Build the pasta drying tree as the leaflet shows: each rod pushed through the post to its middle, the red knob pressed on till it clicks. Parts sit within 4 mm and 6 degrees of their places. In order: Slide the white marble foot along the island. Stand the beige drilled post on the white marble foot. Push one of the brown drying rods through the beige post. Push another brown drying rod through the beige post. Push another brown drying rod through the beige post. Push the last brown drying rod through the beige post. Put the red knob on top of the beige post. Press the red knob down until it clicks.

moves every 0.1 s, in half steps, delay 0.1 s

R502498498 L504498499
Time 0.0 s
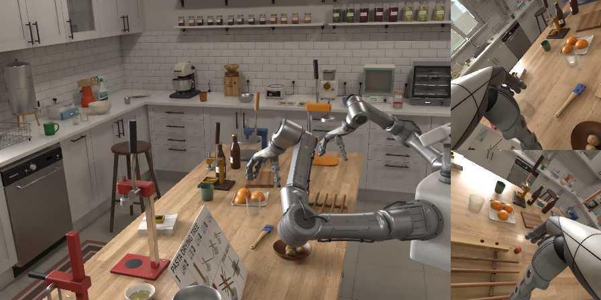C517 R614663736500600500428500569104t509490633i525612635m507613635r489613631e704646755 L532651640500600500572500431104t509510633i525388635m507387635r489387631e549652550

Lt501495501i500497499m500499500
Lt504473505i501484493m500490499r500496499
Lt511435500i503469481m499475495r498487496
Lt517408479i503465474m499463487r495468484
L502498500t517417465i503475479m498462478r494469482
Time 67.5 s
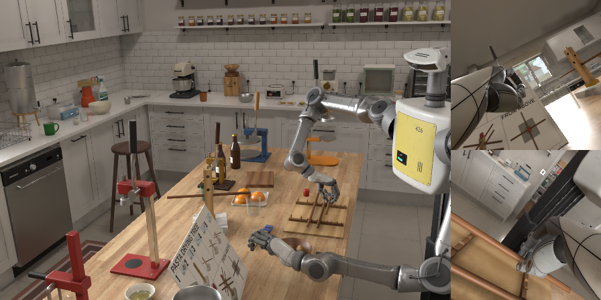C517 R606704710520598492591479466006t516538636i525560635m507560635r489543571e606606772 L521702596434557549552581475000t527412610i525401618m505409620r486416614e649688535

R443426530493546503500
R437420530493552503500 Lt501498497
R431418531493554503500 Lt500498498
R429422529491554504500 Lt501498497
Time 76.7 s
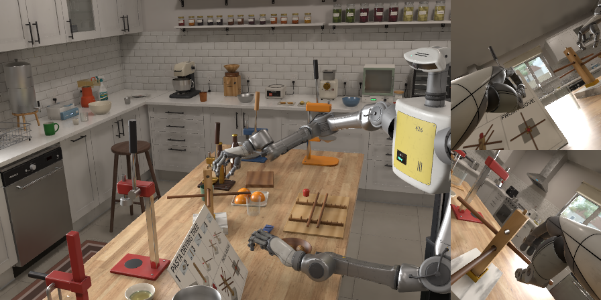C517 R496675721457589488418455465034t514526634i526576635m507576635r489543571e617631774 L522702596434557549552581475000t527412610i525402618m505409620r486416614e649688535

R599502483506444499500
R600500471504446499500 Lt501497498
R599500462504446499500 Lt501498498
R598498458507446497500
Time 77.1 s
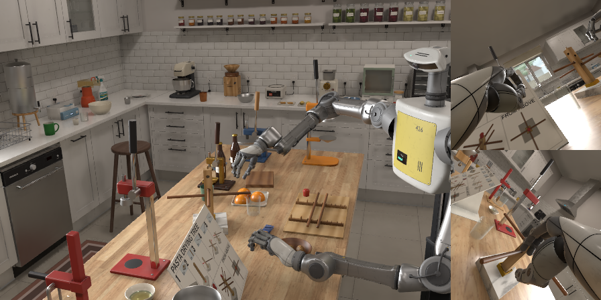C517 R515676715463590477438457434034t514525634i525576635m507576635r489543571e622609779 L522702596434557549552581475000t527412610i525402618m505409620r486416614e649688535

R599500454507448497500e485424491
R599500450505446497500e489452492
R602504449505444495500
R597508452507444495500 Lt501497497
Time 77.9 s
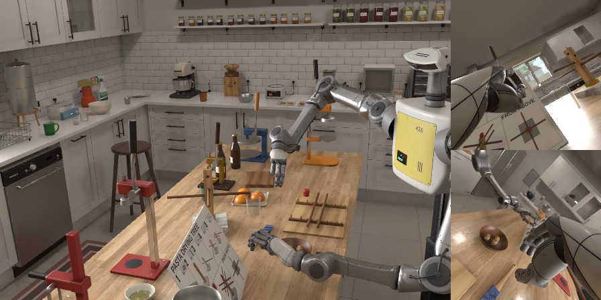C517 R552679697486594467497467406034t514525634i525576635m507576635r489543571e619595777 L522702596434557549552581475000t527412610i525402618m505409620r486416614e649688535

R579524481509442496500
R575528490509444498500
R571532500509444498500
R570534508509442496500
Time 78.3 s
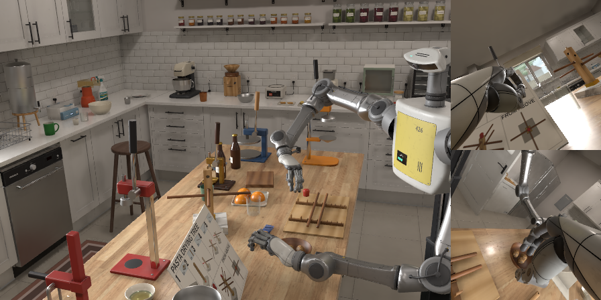C517 R568684694499595470533472410034t514525634i525576635m507576635r489543571e614598775 L521702596434557549552581475000t527412610i525402618m505409620r486416614e649688535

R566538515509442496500
R562542525509444496500
R559546532509444498500
R557548542509442498500
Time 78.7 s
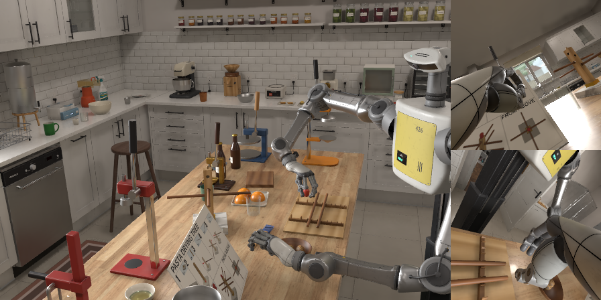C517 R583694699513597479569476432034t514525634i525576635m507576635r489543571e608604772 L521702596434558549552581475000t527412610i525402618m505409620r486416614e649688535

R554548547509442498500
R549548550509448498500
R542544547508454500500
R531534537506464499500
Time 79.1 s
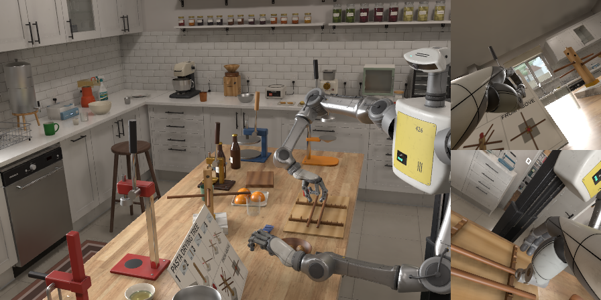C517 R592703708519597488587478457034t514525634i525576635m507576635r489543571e605608771 L522702596434557549552581475000t527412610i525402618m505409620r486416614e649688535

R522522525504476499500
R512510513504488499500e487504491
hold
hold
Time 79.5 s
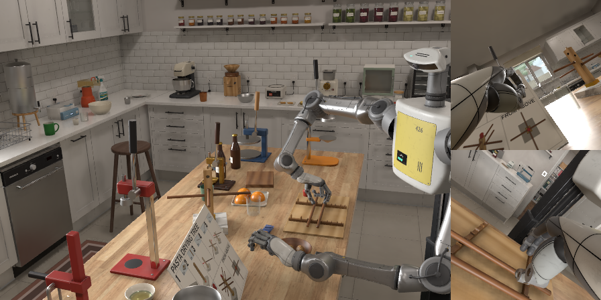C517 R596707713521598493593478470034t514525634i525576635m507576635r489543571e602610769 L522702596434557549552581475000t527412610i525402618m505409620r486416614e649688535

hold
Lt501497498
Lt501498498
hold
R500500500
hold
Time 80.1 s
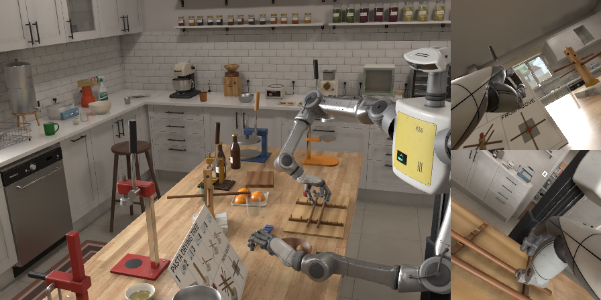C517 R595707713521598494593478470034t514525634i525576635m507576635r489543571e602610769 L522702596434557549552581475000t527412610i525402618m505409620r486416614e649688535

R502498498
hold
hold
R504506499t501503500i500497500m499497500
R505514497t501505500i500496500m499496500
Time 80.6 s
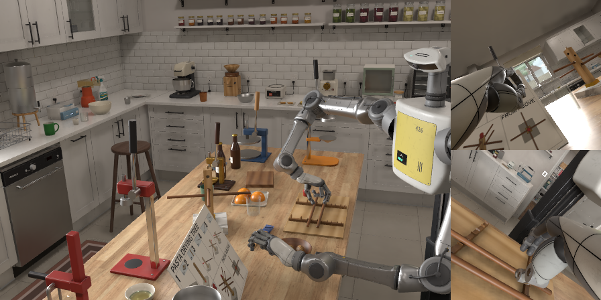C517 R596708713521598494593478470033t515526634i525575635m507575635r489543571e602611769 L522702596434557549552581475000t527412610i525402618m505409620r486416614e649688535

R507526495i500496500m500496500
R509536496500500502500t501504500i500496500m500496500
R511540496t500503499i500498500m500499500
R511538496t501514496i499494498m500494498r500500498
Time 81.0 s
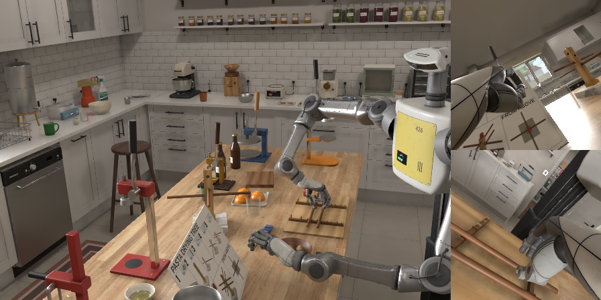C517 R597714713521598493593478470023t515531634i525570635m507571635r489543571e601614768 L522702596434558549552581475000t527412610i525402618m505409620r486416614e649688535

R511532496t500501500i500499500m500498500r500500501
R509526496t500504499i500498499m500498499r500500499
R507516497t499493502i501503501m500502501r500500501
R504510499t499501500i501500500m500499500
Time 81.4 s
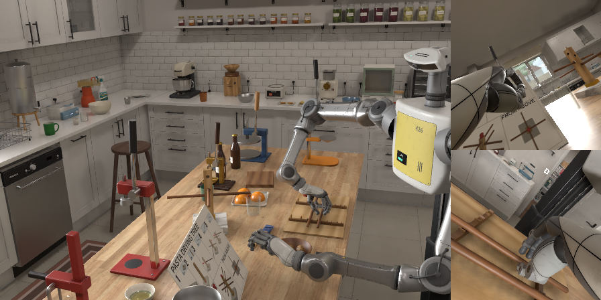C517 R598721712520598493593478470014t516537633i525567634m507568634r489543571e600619767 L522702596434557549552581475000t527412610i525402618m505409620r486416614e649688535

Rt500508498i500496499m500495499r500500498
R502500498t500498501i500501501m500500501r500500501
Ri500502501r500500501
Rt499492502m500504501
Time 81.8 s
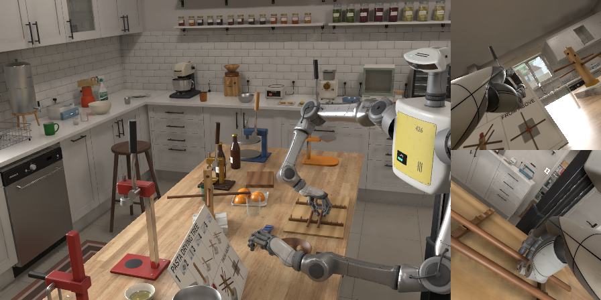C517 R598722712520598493593479470014t516537633i526568635m507567635r489543571e600620767 L522702596434557549552581475000t527412610i525402618m505409620r486416614e649688535

Rt499497500m500502500
Rt500499500
hold
Rt500501500i499499500m500499500
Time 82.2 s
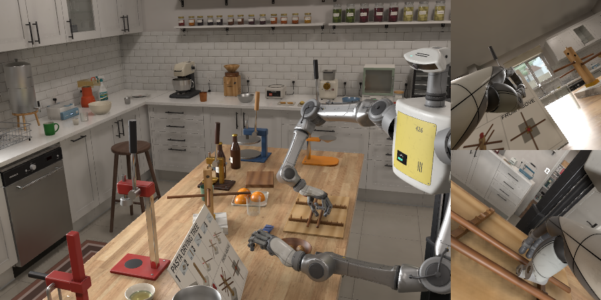C517 R598722712520598493593479470021t515532634i526569635m507569635r489543571e600620767 L522702596434557549552581475000t527412610i525402618m505409620r486416614e649688535

Rt503515499i499491499m500489498
hold
Rt502511499i499490498m499489497
Rt503514497i499489497m499488496
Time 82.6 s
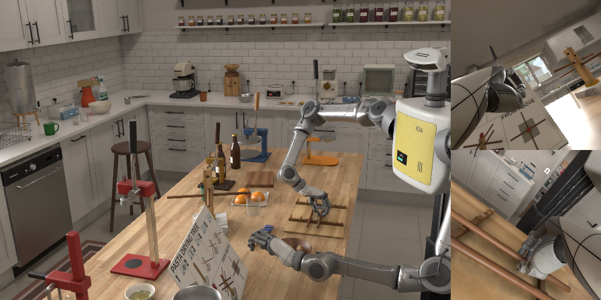C517 R598722712520598493593479470008t517539635i525563635m507563635r489543571e600620767 L522702596434557549552581475000t527412610i525402618m505409620r486416614e649688535

Rt504521494i499488497
R502500498t506528490
Rt506531488
Rt507533487m499490495
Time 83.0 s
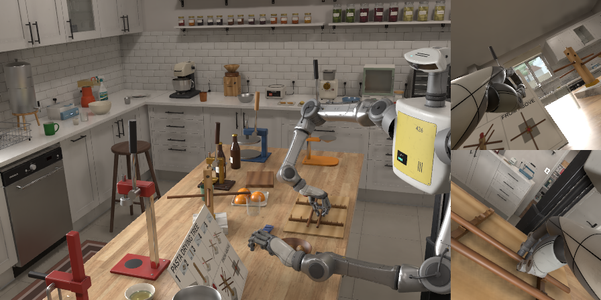C517 R598721712520598493593479470006t517539636i526561636m507561635r489543571e600619767 L522702596434557549552581475000t527412610i525402618m505409620r486416614e649688535

Rt507534485
hold
Lt501498497
Lt500498498
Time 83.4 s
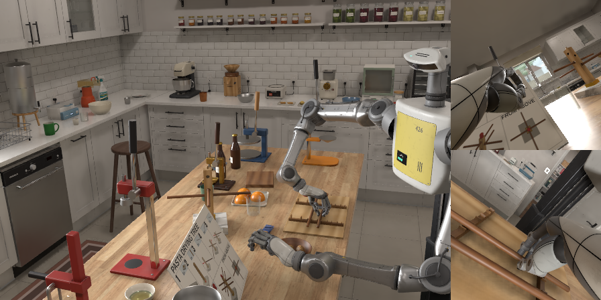C517 R598722712520598493593479470006t517541635i527563636m506563636r489543571e600619767 L522702596434557549552581475000t527412610i525402618m505409620r486416614e649688535

Rt501506498 Lt501498497
Rt501503499i499494498m500494498 Lt501498498
Rt500501500i500501500m500501500
Rt500503500
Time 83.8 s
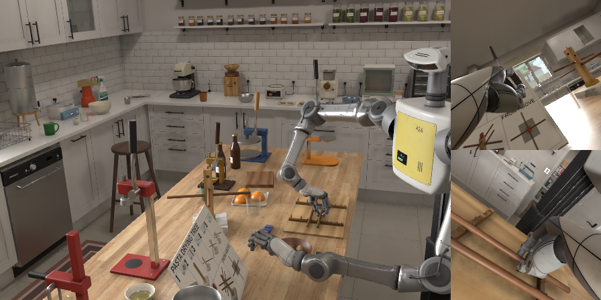C517 R598721712520598493593479470008t516537636i527561636m506561635r489543571e600619767 L522702596434557549552581475000t527412609i525402618m505409620r486416614e649688535

Rt500503499i500503500
Rt500501499m500501500
Rt500500499i500502500m500502500
Rt499495499i500505500m500506500
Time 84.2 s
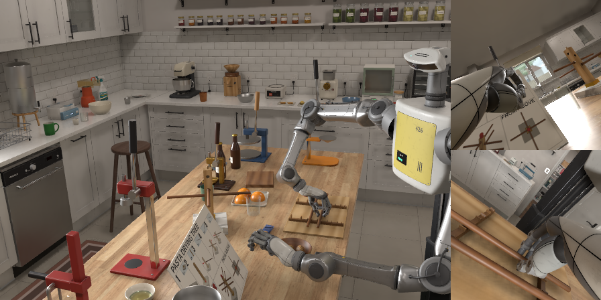C517 R598722712520598493593479470011t516538635i527565636m506565636r489543571e600620767 L521702596434557549552581475000t527412610i525402618m505409620r486416614e649688535

Rt499491499i499506500m500508500 Lt501497498
Rt499493499i499504499m500505499 Lt501498498
Rt500497499i499501499m500501499 Lt501497498
Rm500498500 Lt501498498
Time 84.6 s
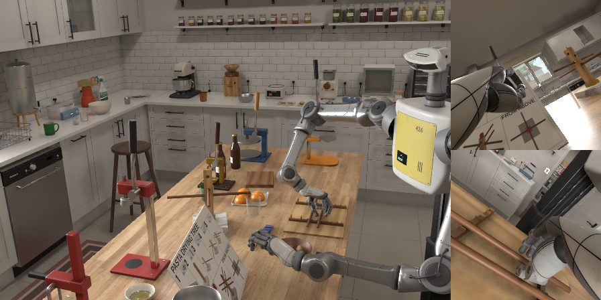C517 R598722712520598493593479470024t515531634i526570636m506572635r489543571e600620767 L522702596434557549552581475000t527412610i525402618m505409620r486416614e649688535

Rt500501500i500499500m500498500 Lt501498497
Lt500498498
Lt501498497
R502500498 Lt501498498
R504500499
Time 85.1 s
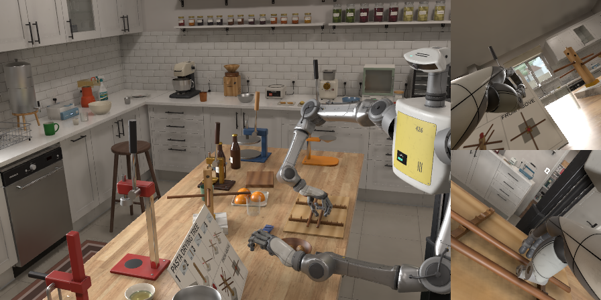C517 R598722712520598493593479470022t515532634i526569635m506570635r489543571e600620767 L522702596434557549552581475000t527412610i525402618m505409620r486416614e649688535

R504502499
R504500499500500498500
hold
hold
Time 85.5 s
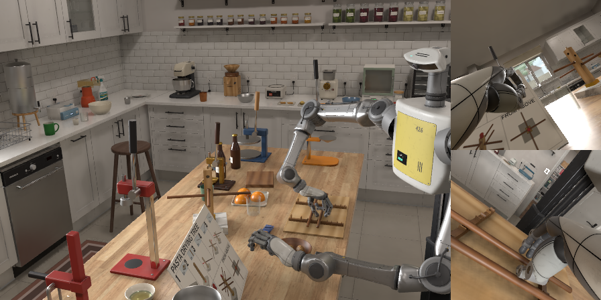C517 R599722712521597493593478470022t515532634i526569635m506570635r489543571e600620766 L522702596434557549552581475000t527412610i525402618m505409620r486416614e649688535

hold
hold
R500498498
hold
R500496498500500502500
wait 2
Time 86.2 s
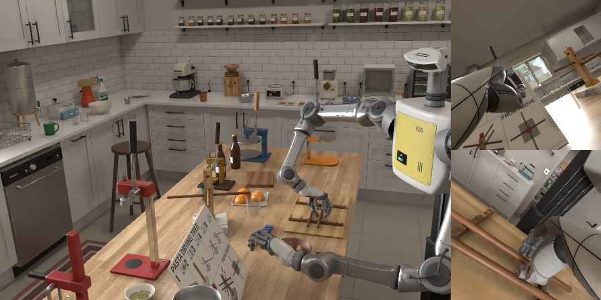C517 R598722712521598493593478470022t515532634i526569635m506570635r489543571e600620766 L522702596434557549552581475000t527412610i525402618m505409620r486416614e649688535

R502498498
hold
hold
Rt503515499i499491499m500489498
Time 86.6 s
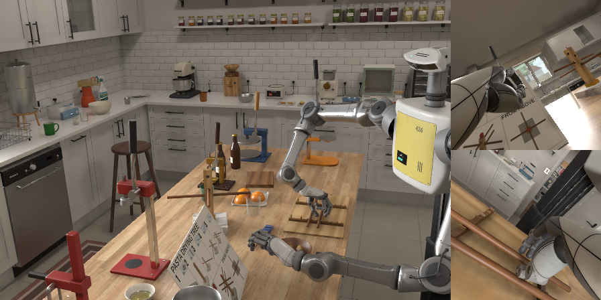C517 R598722712520598493593478470022t515532634i526569635m506570635r489543571e600620766 L522702596434557549552581475000t527412610i525402618m505409620r486416614e649688535

hold
Ri499491499m500489498
Rt502512498i499490498m499489497
Rt503518495i499489497m499488496
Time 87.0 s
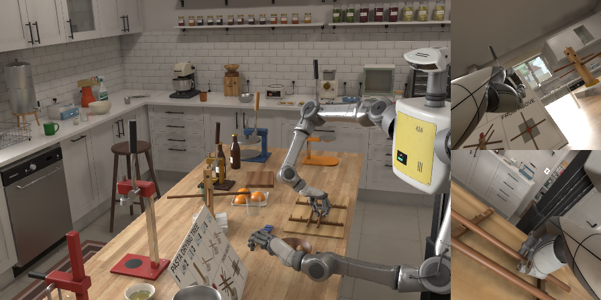C517 R598722712521598493593478470007t516539635i525562636m507562635r489543571e600620766 L522702596434557549552581475000t527412610i525402618m505409620r486416614e649688535

Rt505525491i499489496
Rt506530488
Rt506532487m500490495
Rt507533486i497489496
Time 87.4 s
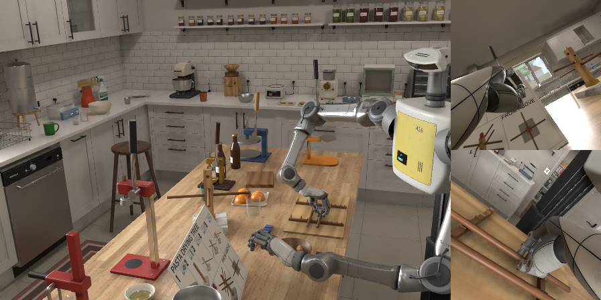C517 R598722712520598493593478470006t517540635i527562636m506562636r489543571e600620766 L522702596434557549552581475000t527412610i525402618m505409620r486416614e649688535

hold
hold
R504496499
R504490499
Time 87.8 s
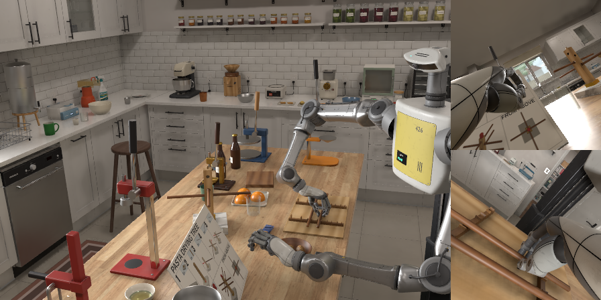C517 R598722712520598493593478470006t517541635i526563636m507564636r489543571e600620766 L521702596434557549552581475000t527412610i525402618m505409620r486416614e649688535

R502474498
R500458498
R503446496
R502442498
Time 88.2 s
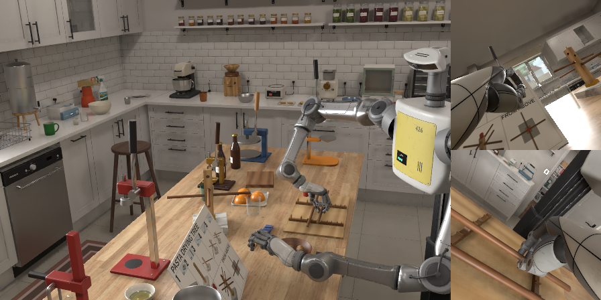C517 R598716712520598493593479470006t517542635i526564636m507564636r489543571e601617768 L522702596434557549552581475000t527412610i525402618m505409620r486416614e649688535

R502450498
R502464498
R502482498
hold
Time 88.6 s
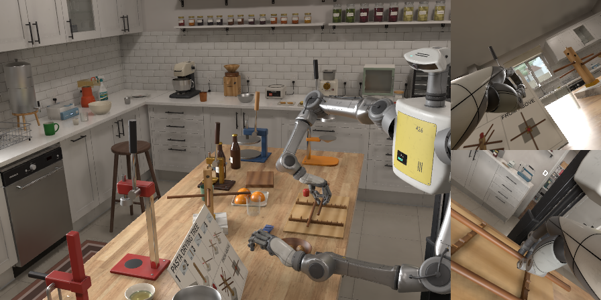C517 R598707712520598493593479470006t517542635i526564636m507564636r489543571e603610770 L522702596434557549552581475000t527412610i525402618m505409620r486416614e649688535

hold
R500494502500494502500
R497490505501486504500
R491482513500476508500
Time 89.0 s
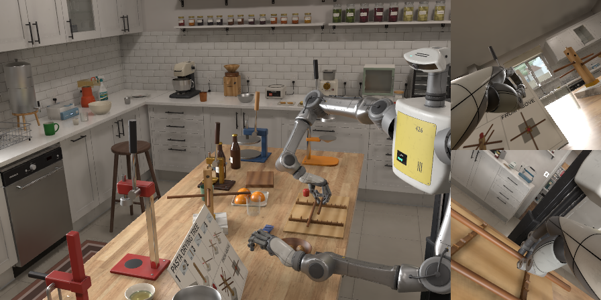C517 R597706713519598494594480474006t517542635i526564636m507564636r489543571e603610770 L522702596434557549552581475000t527412610i525402618m505409620r486416614e649688535

R486476518500464510500
R478470520499456514500e482476488 Le496498501
R472466519499450514500
R464464515499448514500
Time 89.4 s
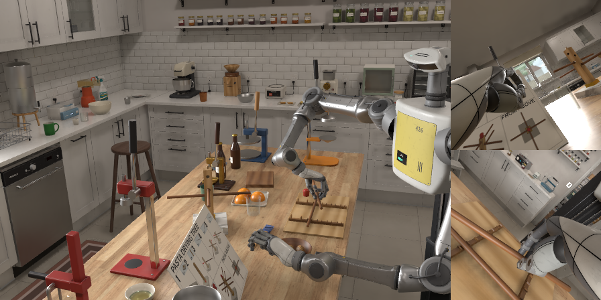C517 R592701717511599497599489503006t517542635i526564636m507564636r489543571e601605768 L522702596434557549552581475000t527412610i525402618m505409620r486416614e649688535

R458464514499448514500
R453462509497446516500
R450462506495446513500
R445460501495446513500
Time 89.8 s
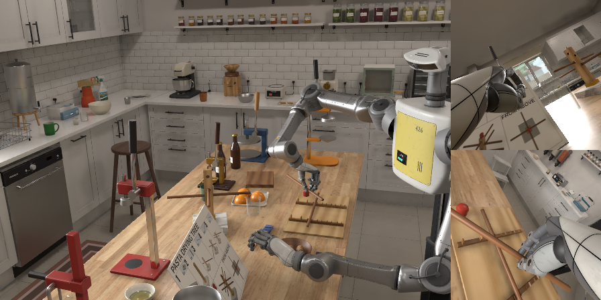C517 R582694720502600497592499540006t517542635i526564636m507564636r489543571e599600766 L522702596434557549552581475000t527412610i525402618m505409620r486416614e649688535

R441462499495448513500
R436462493493448513500
R435462489494448511500
R434460485494446511500
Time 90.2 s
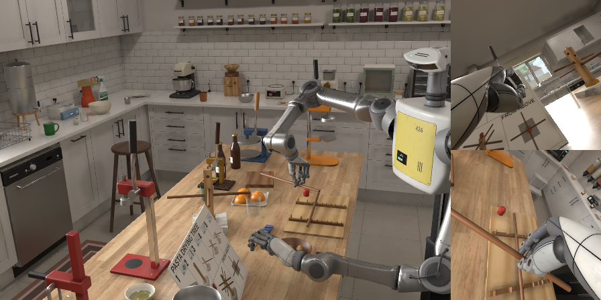C517 R569686719496600491570509571006t517542635i526564636m507564636r489543571e596596764 L522702596434557549552581475000t527412610i525402618m505409620r486416614e649688535

R432462481492448511500
R434464475490448508500e480482480
R436468473490446508500
R441470468491446506500
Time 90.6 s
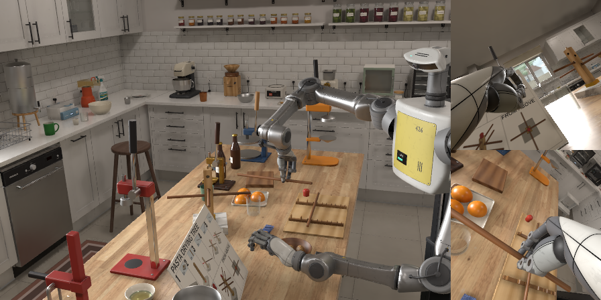C517 R556680715495599484543517589006t517542635i526564636m507564636r489543571e594594762 L522702596434557549552581475000t527412610i525402618m505409620r486416614e649688535

R445472467491448506500
R454474466491450504500
R465480469493456505500
R478486475493468503500
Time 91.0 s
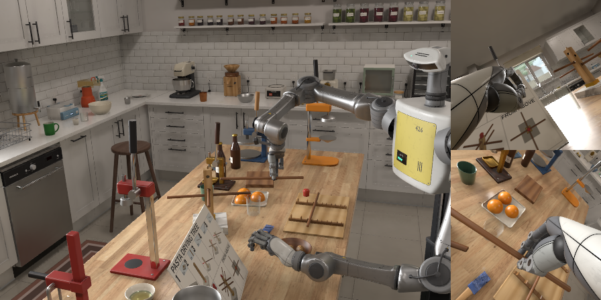C517 R545675709500597476508524597006t517542635i526564636m507564636r489543571e592591760 L521702596434557549552581475000t527412610i525402618m505409620r486416614e649688535

R489490484495480503500
R498494491498490502500
R501496496
hold
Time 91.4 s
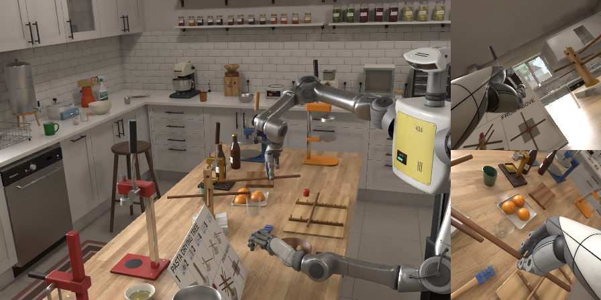C517 R542674706502596474495526596006t517542635i526564636m507564636r489543571e591591759 L522702596434557549552581475000t527412610i525402618m505409620r486416614e649688535

hold
R501498496
R498498498500500502500
R495496497
R493496496
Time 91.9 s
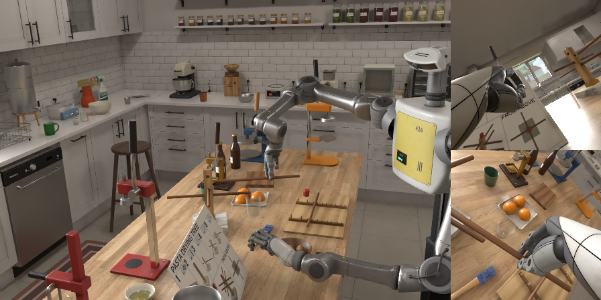C517 R542674706502596474495527596006t517542635i526564636m507564636r489543571e591591759 L522702596434557549552581475000t527412610i525402618m505409620r486416614e649688535

R489496496
R484498497
R484498497
R488498498
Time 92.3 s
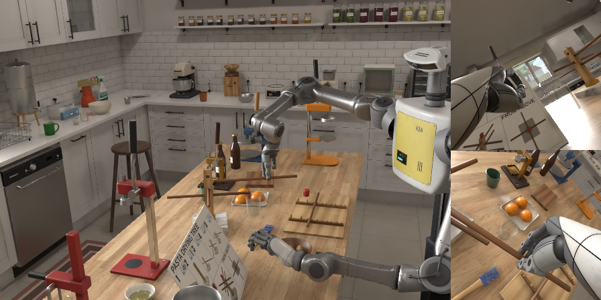C517 R538674706502596473495527596006t517542635i526564636m507564636r489543571e589591758 L521702596434557549552581475000t527412610i525402618m505409620r486416614e649688535

R492498498
R496498499
hold
hold
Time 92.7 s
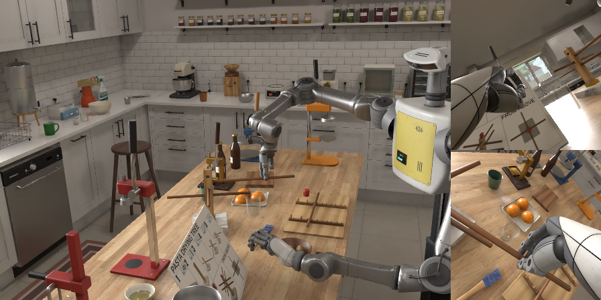C517 R536674706501596473495527596006t517542635i526564636m507564636r489543571e589592757 L522702596434557549552581475000t527412610i525402618m505409620r486416614e649688535

hold
R498498498502500500500
R491496496
R473496495
R456498495
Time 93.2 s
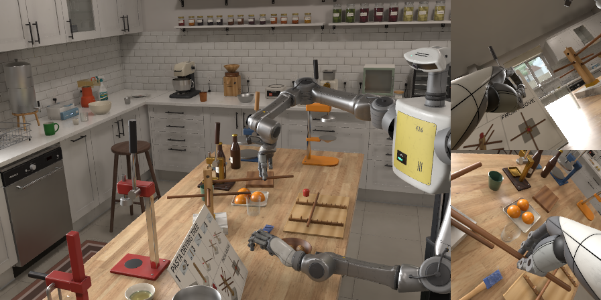C517 R533674705502597474495526596006t517542635i526564636m507564636r489543571e587592756 L522702596434557549552581475000t527412610i525402618m505409620r486416614e649688535

R438500494
R428500492
R422498493
R420498492
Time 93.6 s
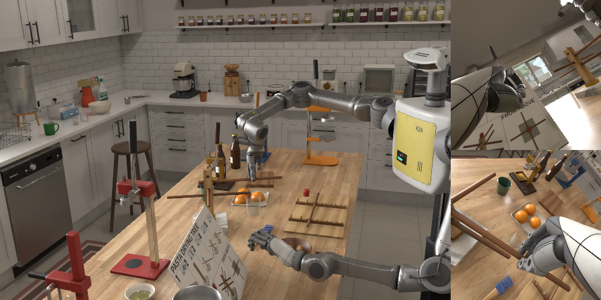C517 R521674705502597474495526596006t517542635i526564636m507564636r489543571e582594751 L521702596434558549552581475000t527412610i525402618m505409620r486416614e649688535

R418498492 Lt501497497
R418498492 Lt501498498
R420498494 Lt501497498
R424498493 Lt501498498
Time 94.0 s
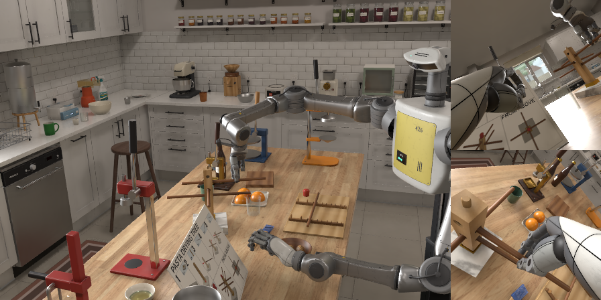C517 R501674704503597474495526596006t517542635i526564636m507564636r489543571e572599738 L522702596434558549552581475000t527412610i525402618m505409620r486416614e649688535

R436498493
R450498494
R468496496
R484496497
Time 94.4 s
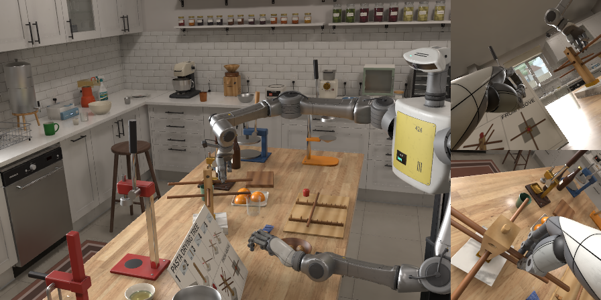C517 R489675703502597474495526596006t517542635i526564636m507564636r489543571e567601729 L521702596434558549552581475000t527412610i525402618m505409620r486416614e649688535

hold
R502498500
hold
hold
R502496498t501504499i498490497m499490496
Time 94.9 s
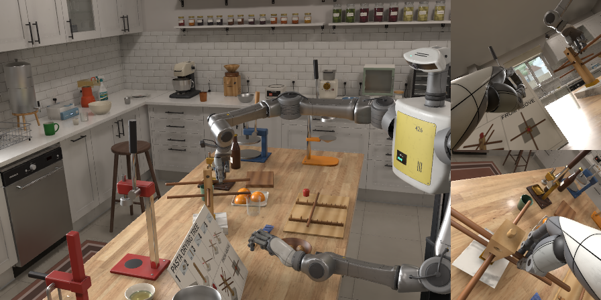C517 R488675703502597474495526596006t517542635i526564636m507564636r489543571e567601728 L522702596434557549552581475000t527412610i525402618m505409620r486416614e649688535

R502494498t500501500i499497499m500497499
R504492499t500501500i500501500m500501500
R504492499t501503499
R504492501t500502499i500502500m500502500
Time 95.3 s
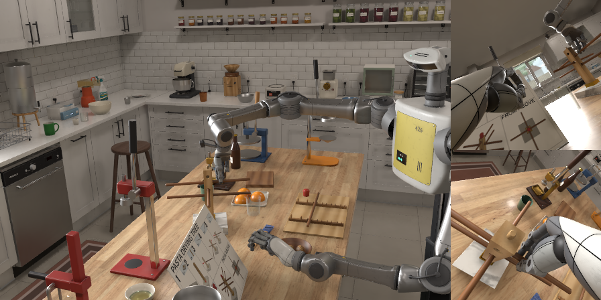C517 R488674703501597474495526596010t516539636i526565636m507565636r489543571e567601728 L521702596434557549552581475000t527412610i525402618m505409620r486416614e649688535

R502490500t500500499i500501500m500501500
R504482503t500498500i500503500m500503500
R505474507t499492499i500505499m500506499
R509464518500506500500t498490499i500507499m500508499
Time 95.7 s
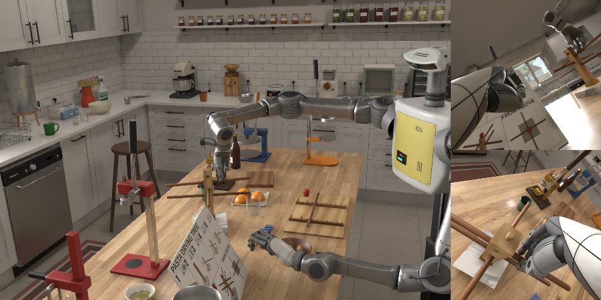C517 R488673704501597474495526596012t517539635i526567636m507567636r489543571e567600729 L521702596434557549552581475000t527412610i525402618m505409620r486416614e649688535

R516460534500514502500t498489499i500508499m500509499
R534468556500526502500i500506500
R555486570500536502500i500503500m500502500
R578506579502546500500i499500500m500499500e539490563 Lt501498497
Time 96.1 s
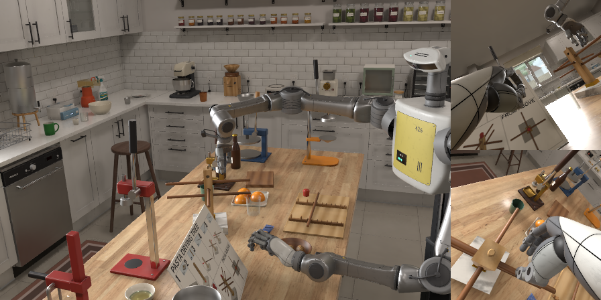C517 R493666713497597474507526596034t515527634i526576635m507577635r489543571e573596738 L521702596434557549552581475000t527412610i525402618m505409620r486416614e649688535

R595522578502552498500i500499500 Lt500498498
R607534568505554497500 Lt501498497
R613540559505554495500 Lt501498498
R615544547506556491500
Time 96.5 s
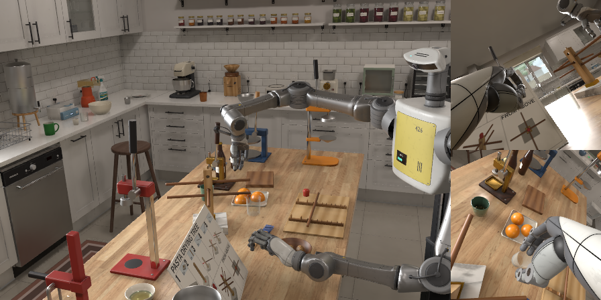C517 R509670726488597478537524590034t515526634i526576635m507576635r489543571e581595750 L522702596434557549552581475000t527412610i525402618m505409620r486416614e649688535

R613546539504556489500
R610548530505554487500
R610548522505554487500
R608548513507554485500
